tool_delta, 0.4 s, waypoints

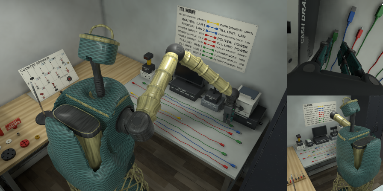R 570 1264 1186, 6 100 -7, -65 -1 -76, 27. Base. Camera 1314, -2 65 76, 100 3 0

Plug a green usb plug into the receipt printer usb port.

R499492528501499499499 B500500500
